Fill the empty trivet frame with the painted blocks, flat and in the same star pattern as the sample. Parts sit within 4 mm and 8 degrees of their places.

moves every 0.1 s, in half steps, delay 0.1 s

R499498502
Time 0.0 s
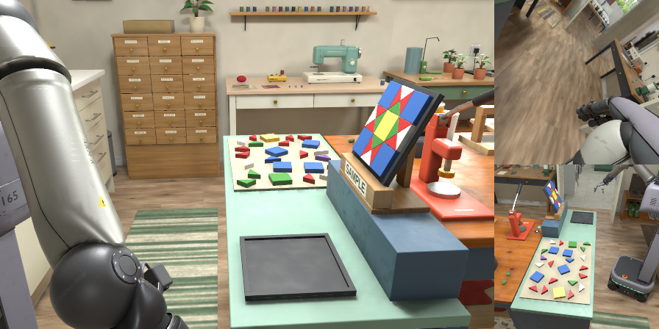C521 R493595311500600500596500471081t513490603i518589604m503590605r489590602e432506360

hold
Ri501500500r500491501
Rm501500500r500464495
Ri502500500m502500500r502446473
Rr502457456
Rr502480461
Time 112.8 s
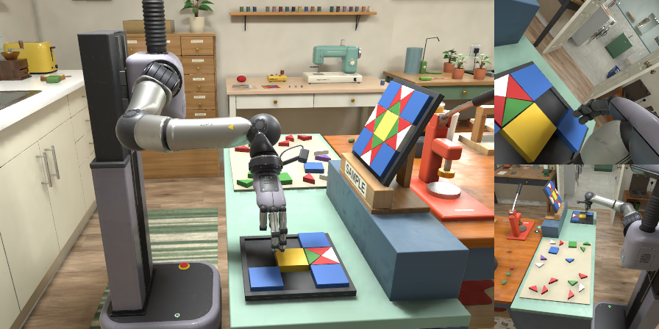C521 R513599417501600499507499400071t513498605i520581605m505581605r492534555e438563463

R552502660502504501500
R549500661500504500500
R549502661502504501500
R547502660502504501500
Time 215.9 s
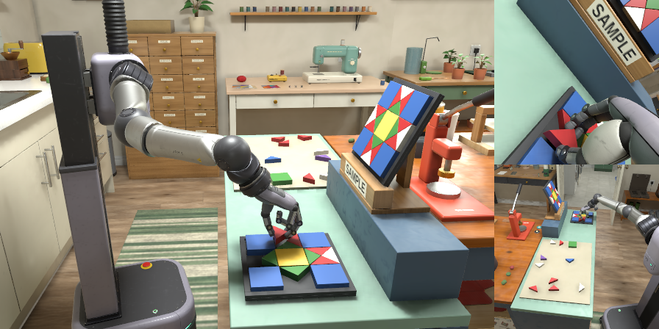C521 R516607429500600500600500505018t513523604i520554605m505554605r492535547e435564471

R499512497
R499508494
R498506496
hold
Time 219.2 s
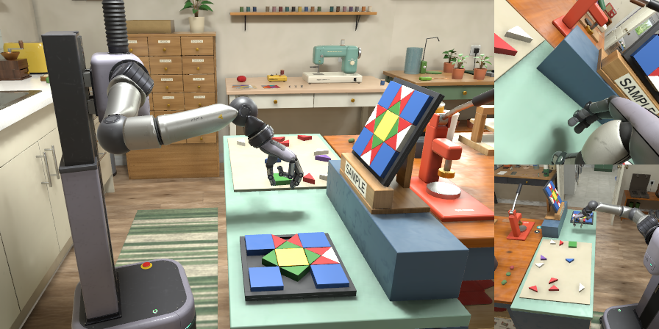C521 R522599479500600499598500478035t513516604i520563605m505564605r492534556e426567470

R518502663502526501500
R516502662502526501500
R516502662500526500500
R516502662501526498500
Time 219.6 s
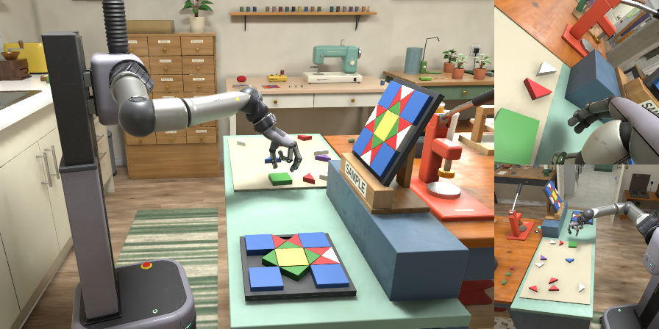C521 R525599506499600500593500464035t513516604i520563605m505564605r492534556e440555472

R516502662501526498500
R518502663501526498500
R518500663500526500500
R517500665500526500500
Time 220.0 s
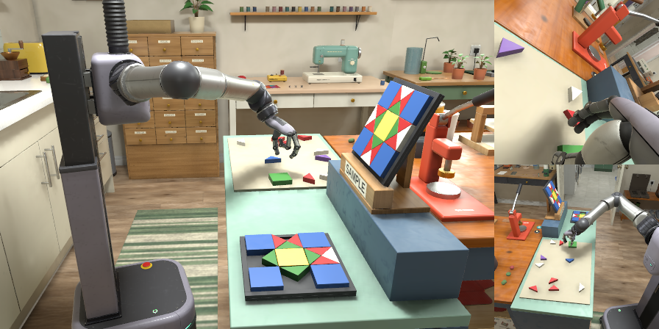C521 R528599534500600499587500450035t513516604i520563605m505564605r492534556e463537487

R517500665501526498500
R516502667501526498500e569486660
R515502664503526499500e555504663
R515508661502524501500e539516661
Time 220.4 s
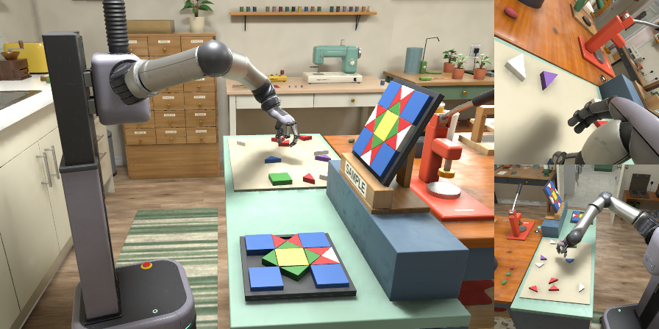C521 R532599565500600499576499435035t513516604i520563605m505564605r492534556e482530521

R515516654500524500500e523528660
R510528636500520500500
R507542612501516498500
R505544577501512498500
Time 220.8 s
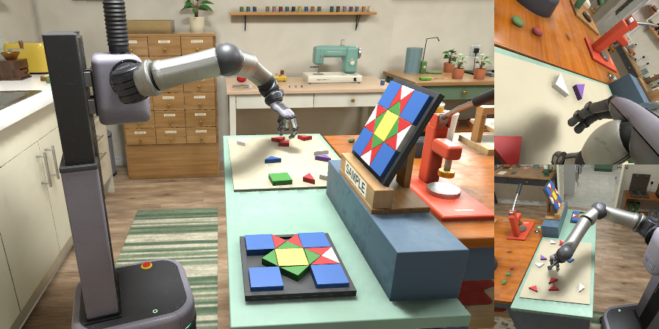C521 R535602590499600499567500425035t513516604i520563605m505564605r492534556e485536547

R502538546
R501524520
R498512506
hold
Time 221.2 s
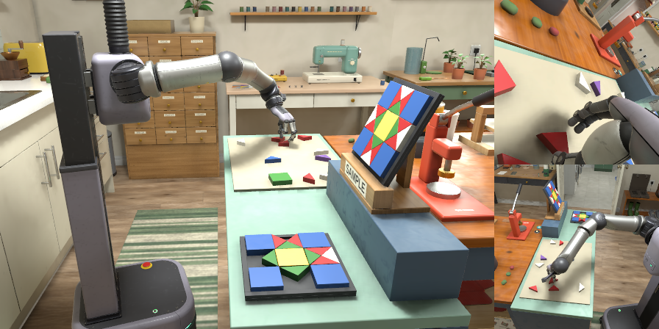C521 R535608598499600500563500423035t513516604i520563605m505564605r492534556e484540554

hold
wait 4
R500500500
hold
hold
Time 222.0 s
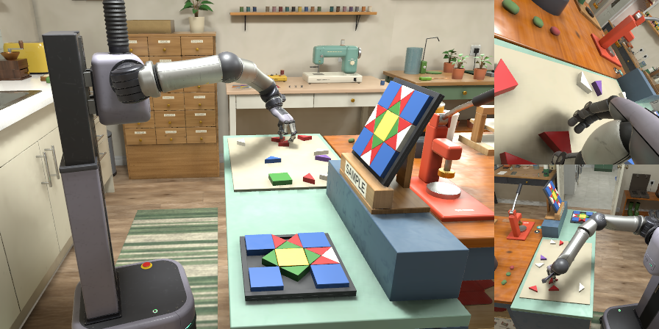C521 R535608598500600500564500423035t513516604i520563605m505564605r492534556e484540554

hold
R497514501t500504500i500496500m500495500
R498524499t500505500i500495500
R498524499t500505500i500495500m500495500
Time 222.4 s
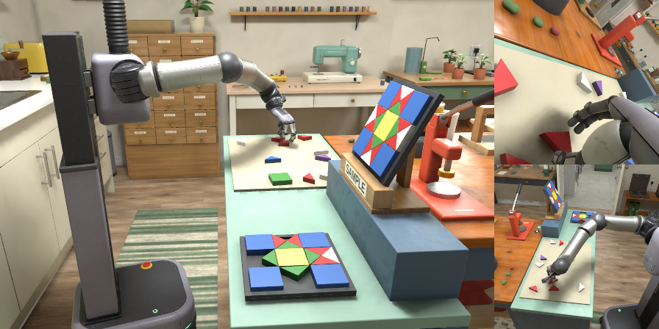C521 R535610598500600500564500423029t513518604i520560605m505560605r492534556e484541554

Rt500504500i500495500m500495500
Rt500504500i500495500m500495500
Rt500504500i500495500m500495500
Rt500499500i500495500
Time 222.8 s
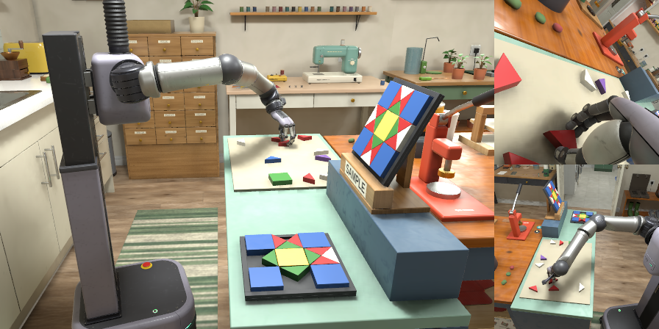C521 R535611598500600500564500423021t513522605i520554606m505555606r492534556e484542555

Rt500503499i500499499m500498499
Rt501509498i500498499m500497498r500500498
Rt501514497i499497499m500496498
Rt501512497i499496499r500500497
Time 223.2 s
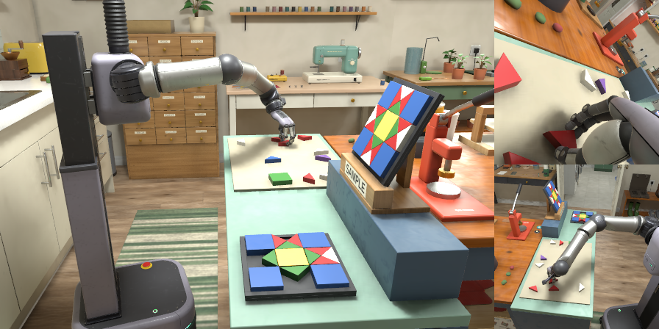C521 R535611598500600500564500423019t513523604i520554605m505555605r492534554e484542555

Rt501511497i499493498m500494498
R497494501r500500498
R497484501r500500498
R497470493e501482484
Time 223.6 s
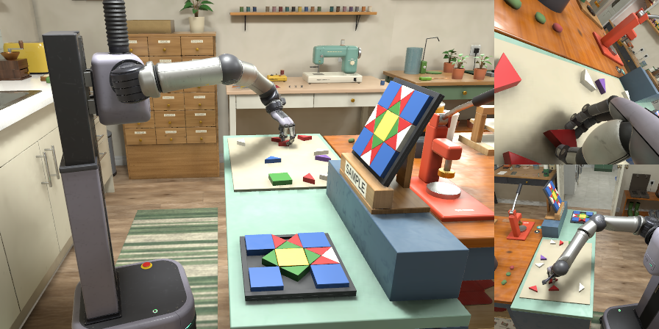C521 R535610598500600500564500423018t513524604i520554605m505554605r492534552e484541554

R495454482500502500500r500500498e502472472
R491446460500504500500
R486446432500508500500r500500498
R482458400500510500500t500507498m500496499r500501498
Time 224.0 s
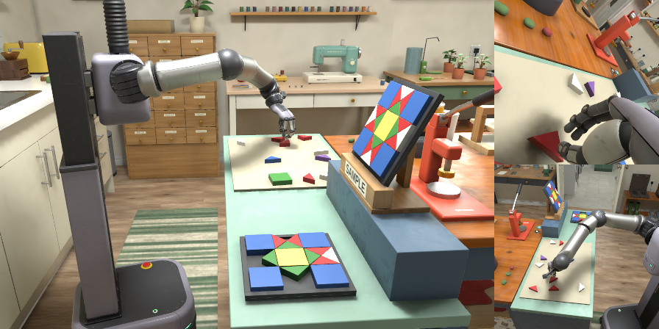C521 R535603594500600500563500422007t514530603i520549604m505550604r492534550e485538550

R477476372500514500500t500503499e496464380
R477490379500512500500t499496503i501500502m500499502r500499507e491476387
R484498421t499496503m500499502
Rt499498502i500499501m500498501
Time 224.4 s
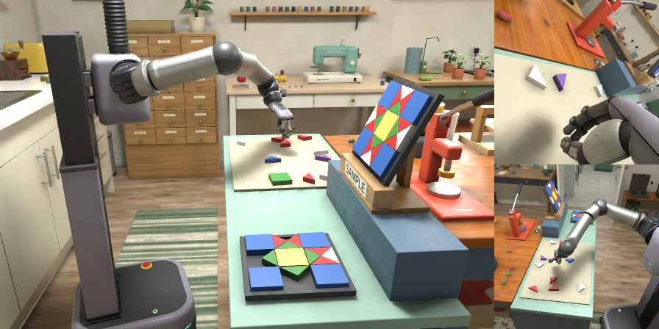C521 R531599572500600500557500418004t513531604i520548605m505548605r492533554e484531529

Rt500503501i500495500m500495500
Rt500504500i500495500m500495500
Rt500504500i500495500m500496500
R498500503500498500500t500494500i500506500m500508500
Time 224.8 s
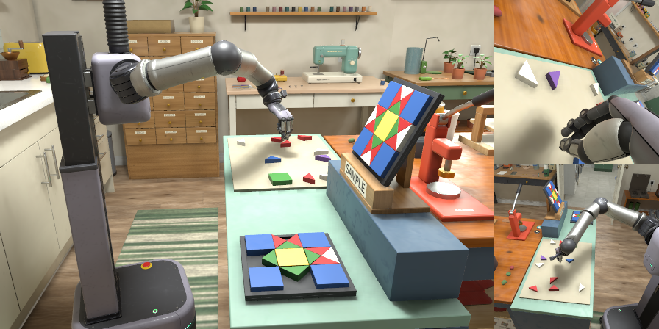C521 R531599572500600500556500417000t513534604i520543606m505543605r492534556e484531528

R501500513500494500500t500485500i500512499m500517500
R502500528500488500500t500482500i500519500m500519500
R508502552500476500500i500515500
R513506572500466500500
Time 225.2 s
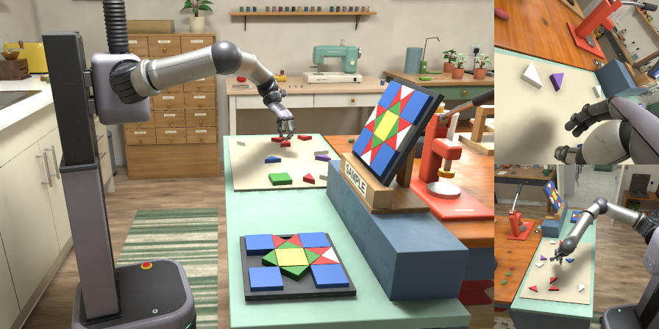C521 R532599574500600500560500420027t513519605i520557605m505560605r492534556e484531529

R518514593500456500500
R518524600501454498500e507520561
R515538591501458498500
R511546568501468498500
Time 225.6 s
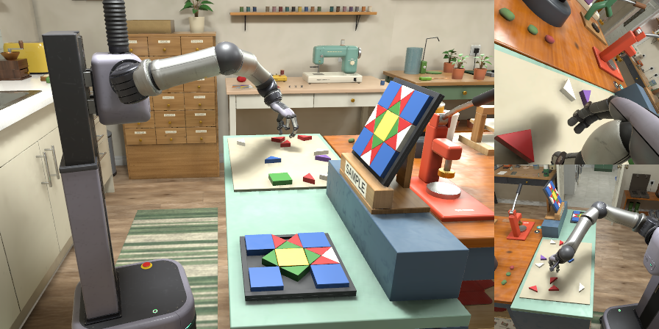C521 R535601589500600500578500437035t513515605i520563605m505563605r492534556e485532538

R506542543501480498500
R504530522501490498500
hold
R498506503500498500500
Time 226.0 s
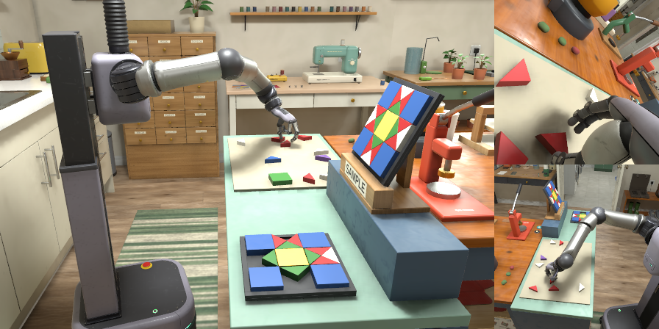C521 R536608597500600500585500447035t513515605i520563605m505563605r492534556e485537545

R497502501
hold
hold
R497514501t500503500i500498500m500498500
R497524501t500506500i500495500m500495500
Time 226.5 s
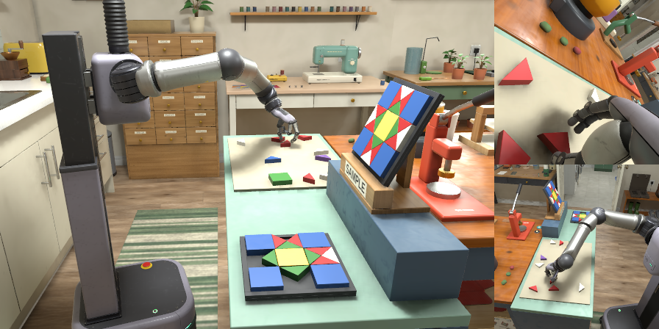C521 R536608597500600500585500447035t513515605i520563605m505563605r492534556e485537545

R497524501i500495500m500495500
R499514502t500505500i500495500m500495500
Rt500504500i500495500m500495500
Rt500504500i500495500m500495500
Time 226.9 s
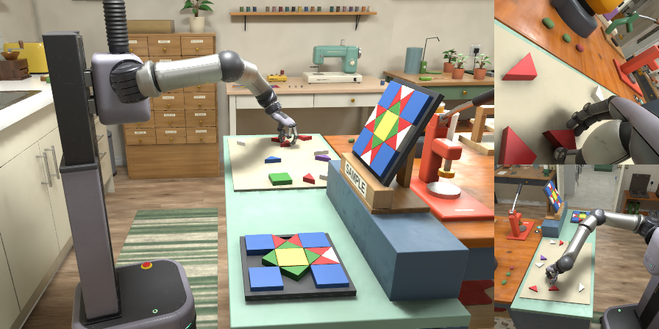C521 R536611597500600500585500447024t513521605i520558605m505558605r492534556e486539546

Rt500502500i500494500m500495500
Ri500499499m500499499
Rt500507498i499498499m500498499r500500499
Rt501512497i499497499m500497498r500500497
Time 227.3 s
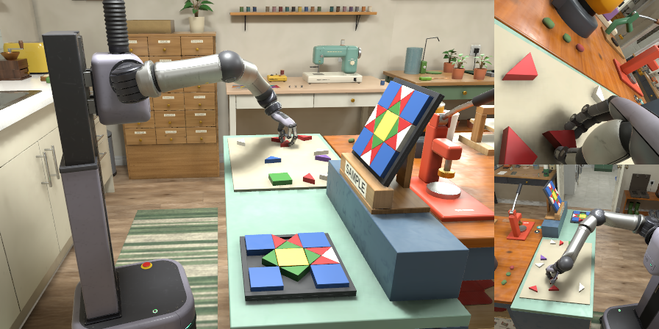C521 R536611597500600500585500447020t513521605i520554605m505554605r492534556e486539546

Rt501512496i499495498m500495498
Rt501511497i499493498m500494498
R497496501r500500498
R497486501r500500498
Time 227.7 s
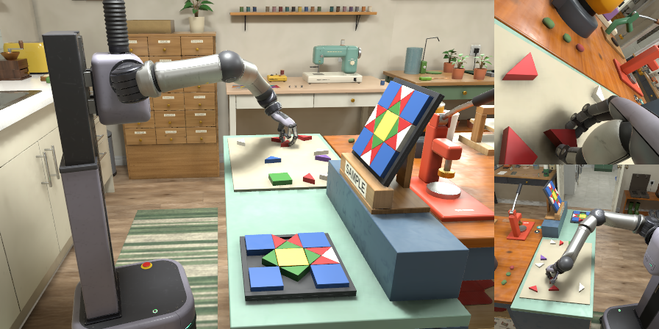C521 R536611597500600500585500447018t513524604i520554605m505555605r492534553e486539546

R497470493r500500498
R495454482e498472472
R491446460500506500500r500500498e495466451
R486446432500510500500e493462429
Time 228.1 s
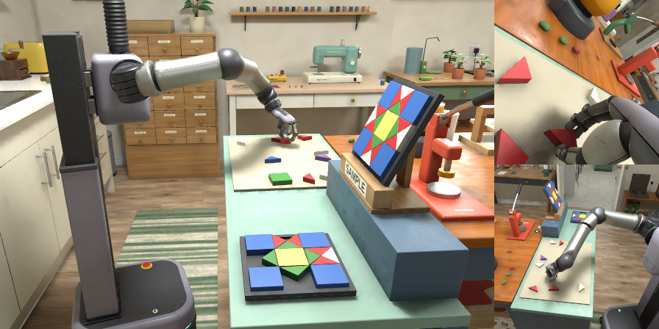C521 R536606595500600500585500447018t513524604i520554605m505554605r492534551e485535542

R481458401500516500500e488462409
R476476374500520500500r500501498e483472388
R473490357500522500500
R472498347500524500500
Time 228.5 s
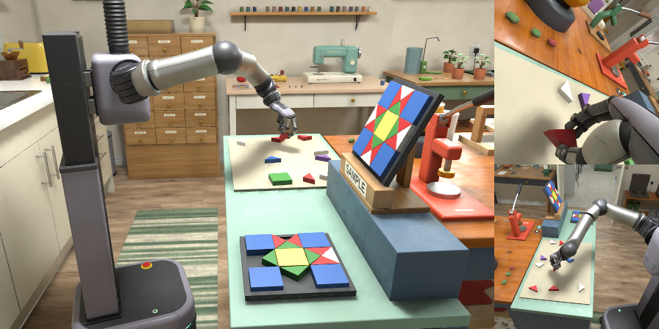C521 R533599581500600500581500441018t513524604i520554605m505554605r492534549e484531530

R472502344500524500500
R470502343499524502500r500501499e447506376
R469502345499524502500e439518377
R469502345497524501500e431528382
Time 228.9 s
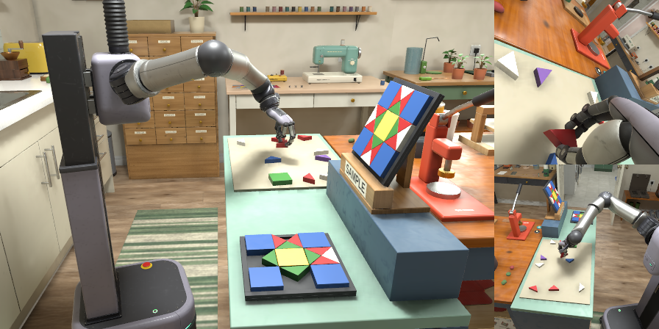C521 R528599550500600501570500429018t513524604i520554605m505554605r492535547e474531503

R471502346497524501500e422536388
R471502346499524502500
R471502346500524500500
R472502344500524500500
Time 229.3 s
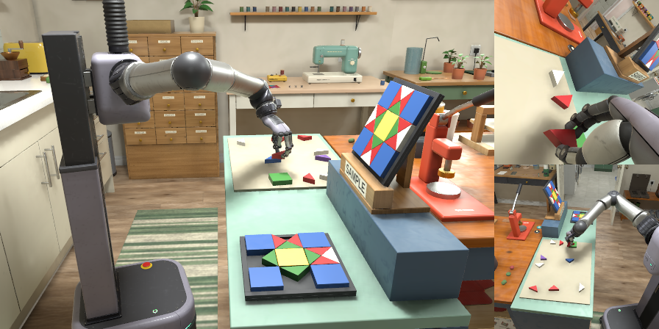C521 R524599527500600500561500421018t513524604i520554605m505554605r492536547e464536488

R471504346498526499500
R472504344497526501500
R471504346499524502500
R472502344499524502500
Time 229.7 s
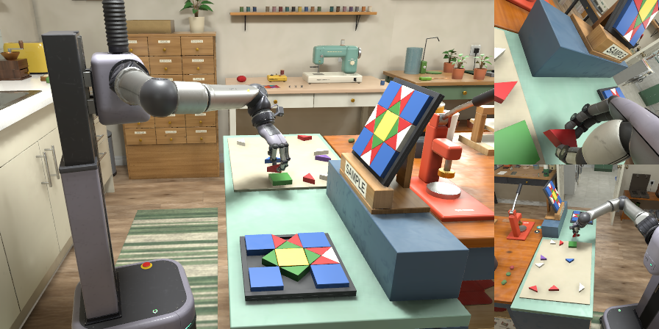C521 R519599496501600501547500412018t513524604i520554605m505554605r492536547e443553473

R472502344497524501500
R473502342497526501500
R473502342497526501500
R471502341498524499500
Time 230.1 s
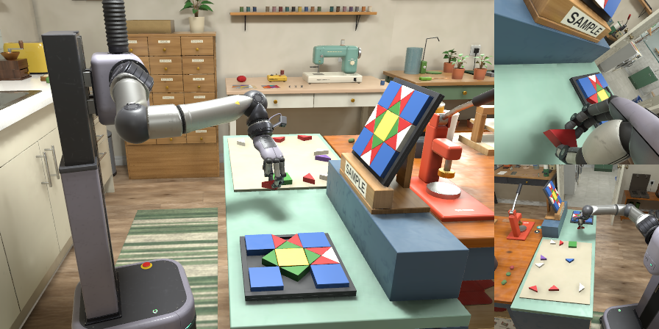C521 R515599470500600501534501406018t513524604i520554605m505554605r492536547e432564471

R473500342498524499500
R473500342498524499500
R475502346498524499500
R475508354498522499500
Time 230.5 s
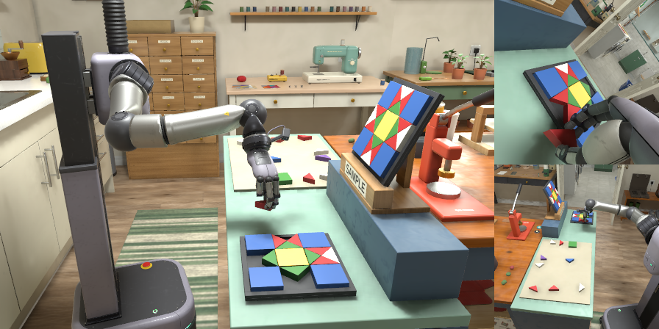C521 R510599442500600501520501402018t513524604i520554605m505554605r492536547e429566470

R480518371497520501500
R484530397497516501500
R490534427496512499500
R495528458
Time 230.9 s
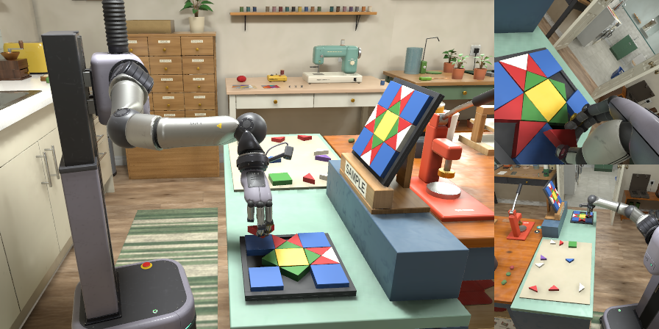C521 R506603423499600501510501400018t513524604i520554605m505554605r492536547e431563470

R499518480
R502508494498502499500
hold
hold
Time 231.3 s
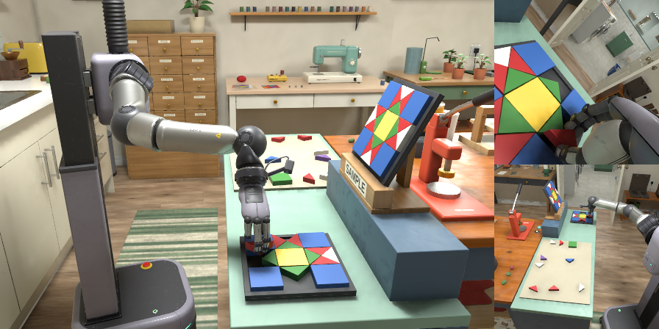C521 R505607417500600500507500400018t513524604i520554605m505554605r492536547e433562471

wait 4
R502502504
hold
hold
hold
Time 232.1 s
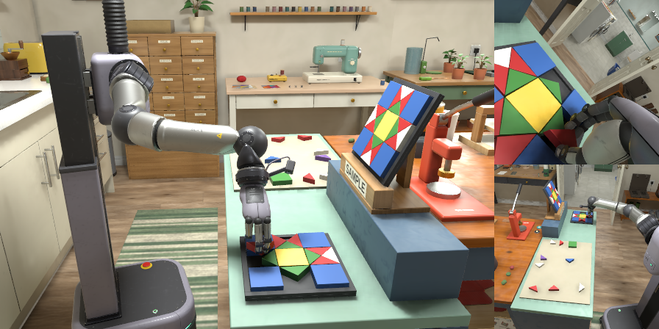C521 R506607417500600500506500400018t513524604i520554605m505554605r492536547e433562471

hold
R496502502500498500500
R494504501
R494510501
R499512502
R502512504
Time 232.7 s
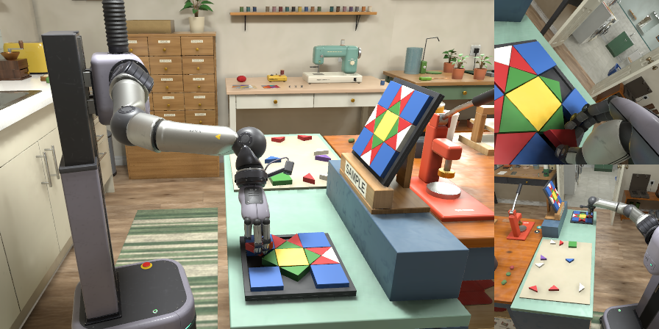C521 R505607417500600500507500400018t513524604i520554605m505554605r492536547e433562471

R507508505
hold
hold
R501502503
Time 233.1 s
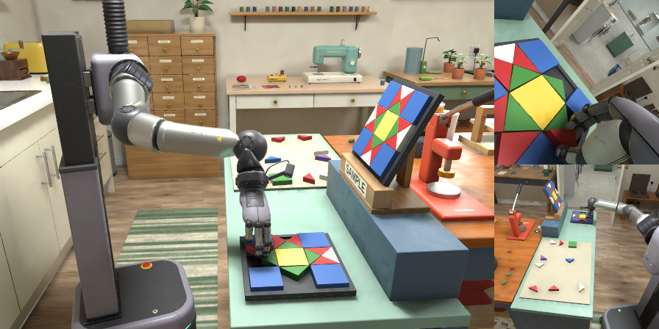C521 R506609417500600500507500400018t513524604i520554605m505554605r492536547e433562471

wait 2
Rt500505499i499497499m500497499
R501500503t500501500i500499500m500499500
Rt500499500i500502500m500502500
Rt500498500i500503500m500503500
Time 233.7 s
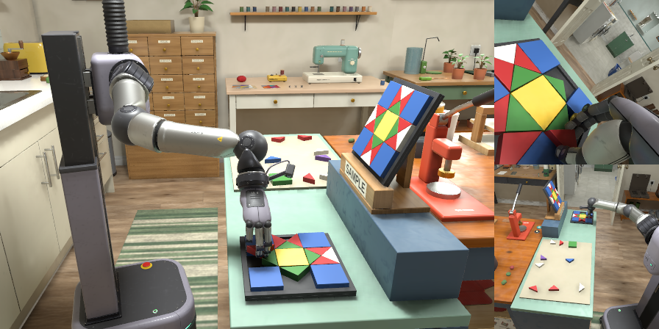C521 R506609417500600500507500400019t513523604i520554605m505555605r492536547e433562471

Rt500497500i500504500m500504500
Rt500493500i500507500m500507500r500499502
Rt500495500r500499504
R500500500r500499504
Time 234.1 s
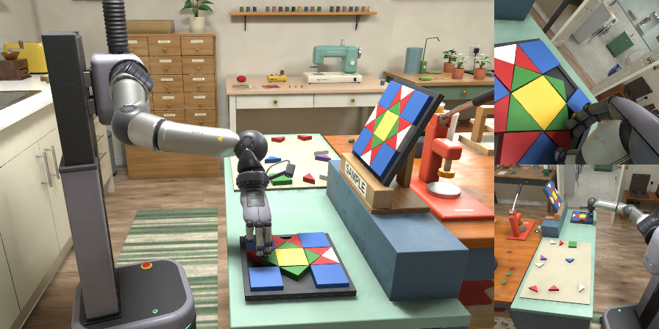C521 R506609418500600500507500400027t513519605i520559605m505559605r492535547e433562471

Rr500499505
Rt500499500r500499505
hold
Rr500500502
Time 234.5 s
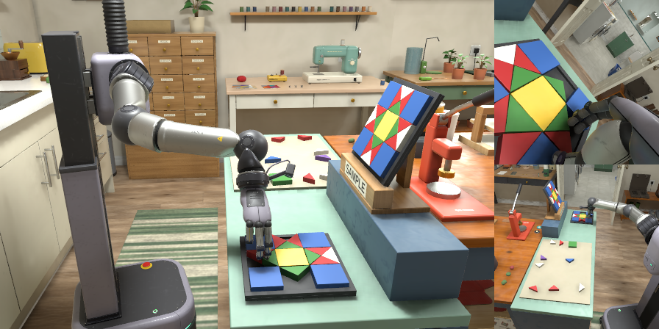C521 R506609417500600500507500400034t513516604i520563605m505563605r492534553e434562471

R501496503
R499486502
R502472508
R503458517500502500500
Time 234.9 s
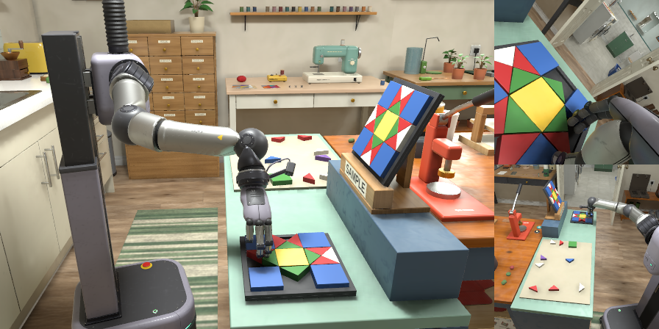C521 R506606418500600500507500400035t513516604i520563605m505563605r492534555e433562471

R510452538500506500500
R515454562500512500500
R524466588500518500500
R532480612500522500500
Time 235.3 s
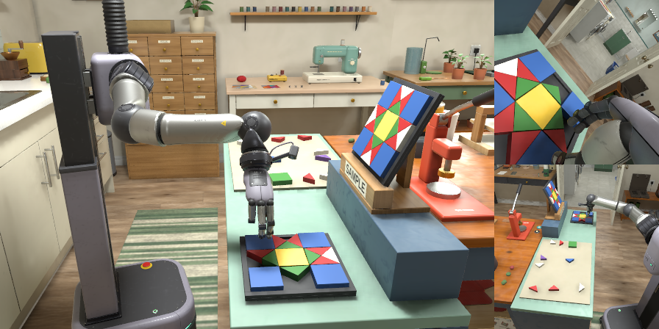C521 R508599424500600500503500400035t513516604i520563605m505563605r492534555e433561471

R537492628500524500500
R538498634500526500500
R536502630502526501500
R532502615502524501500
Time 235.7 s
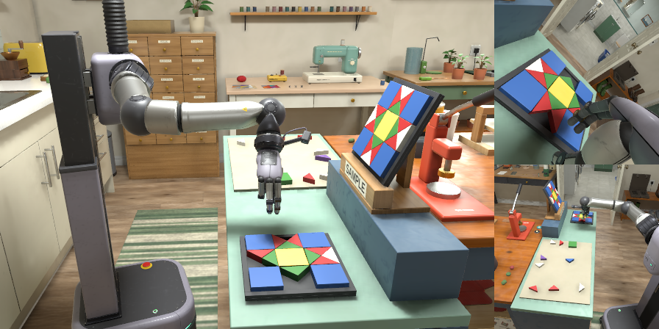C521 R515598448501600500487500401035t513516604i520563605m505563605r492534555e441554472

R524502592502518501500
R516502565500514500500
R509502540
hold
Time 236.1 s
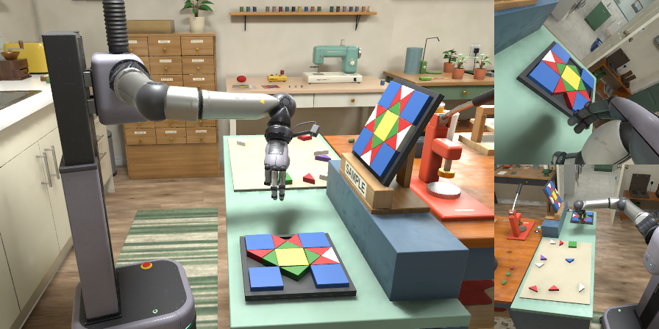C521 R518598461501600499477500403035t513516604i520563605m505563605r492534555e448548475

R502500508
hold
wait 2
B504506505
B510516512
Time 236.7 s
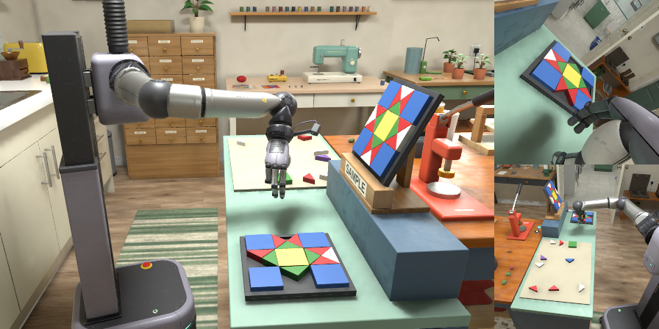C521 R519598462501600500477500403035t513516604i520563605m505563605r492534555e449548476

B516527521
R503498509499500502500 B522536528
B527545535
B530551539
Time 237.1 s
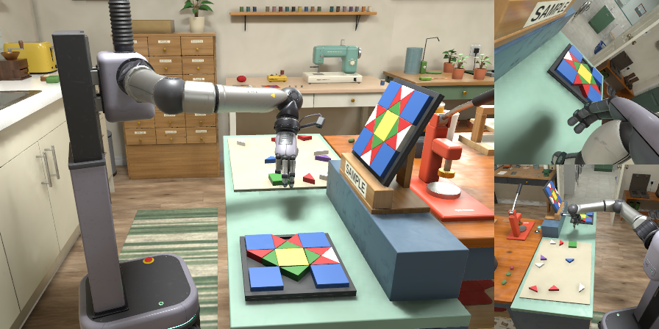C521 R527598481501600500483500401035t513516604i520563605m505563605r492534555e456548491

B532554541
B532554542
B530552541
B528547537
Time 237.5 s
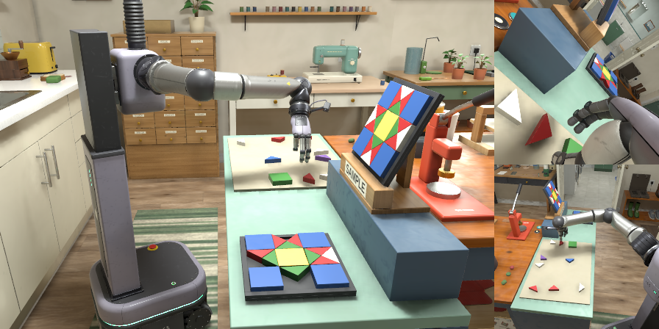C521 R543598531500600500496500400035t513516604i520563605m505563605r492534555e473548535

B524541532
R498502499 B519532526
B513522518
B507510508
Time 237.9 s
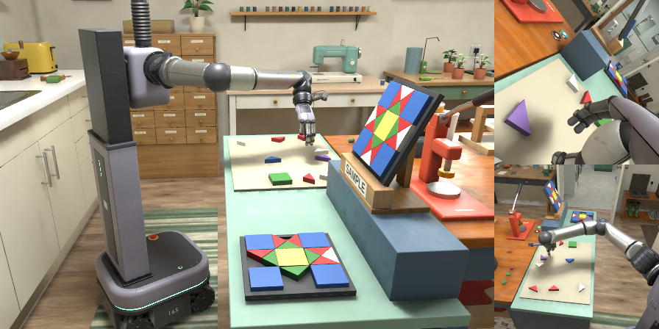C521 R550598564500600500505500400035t513516604i520563605m505563605r492534555e479548559

hold
hold
hold
hold
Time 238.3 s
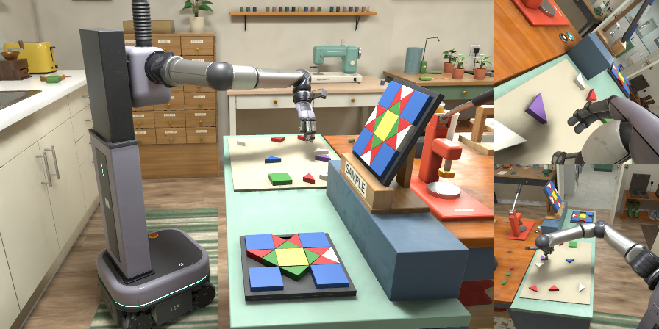C521 R550598566500600500506500400035t513516604i520563605m505563605r492534555e479548560

hold
hold
hold
R500502514500502500500
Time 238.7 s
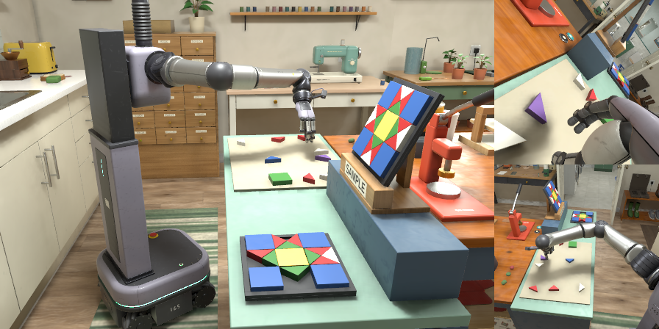C521 R550598567500600500506500400035t513516604i520563605m505563605r492534555e479548559

R502500533500506500500
R504500564500512500500
R508500593500516500500
R513500626500522500500
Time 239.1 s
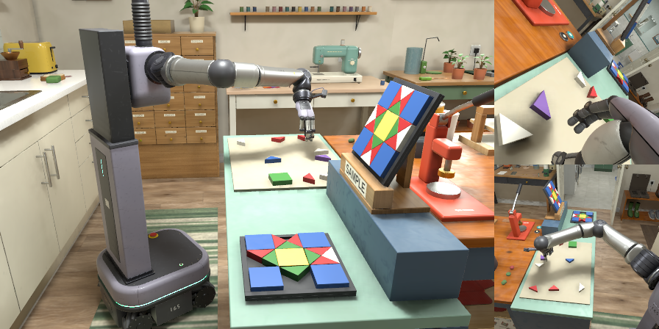C521 R550598571500600500503500400035t513516604i520563605m505563605r492534555e482545562

R514504651500528500500
R515514661500530500500
R513528657500528500500e559498636
R510542633500524500500e542514622
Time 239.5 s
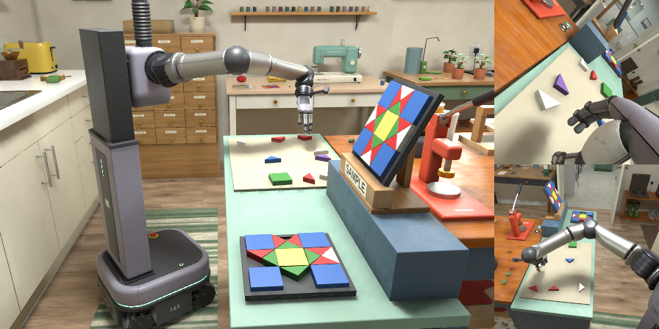C521 R553599598500600499486499401035t513516604i520563605m505563605r492534555e495537586

R505552601502518501500e529526598
R502546564e515524562
R500534534501506498500e509518536
R500520514
